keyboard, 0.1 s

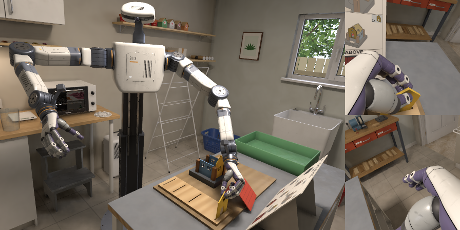R -320 345 728, 76 64 -3, -4 0 -100, 96, tips 15 -12 123, 21 106 124, 4 106 125, -13 107 122, -28 104 102. L 254 552 789, -55 64 -53, -71 -3 70, 1, tips 15 -37 125, 23 -53 125, 7 -53 126, -10 -40 63, -21 -39 57. Base. Camera 1515, 2 29 96, 100 -7 0

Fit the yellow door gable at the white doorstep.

L> a1 r14 w4 x1
